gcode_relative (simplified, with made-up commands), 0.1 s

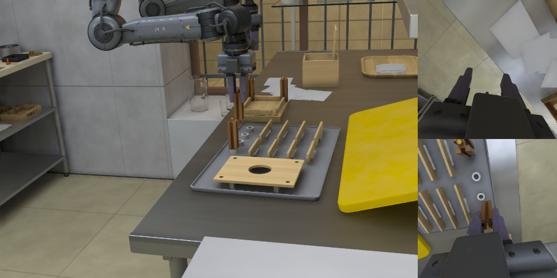R 343 -350 122, 0 -1 -100, -94 34 0, 21. L 436 289 142, 0 0 -100, 38 -92 0, 56. Base. Camera 264 -1773 523, -1 94 -34, 100 -2 -7

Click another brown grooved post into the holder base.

T1 G91 G1 X1.9 Y22.6 Z-0.3 A-0.2 B0.1 C0.2 S0.1
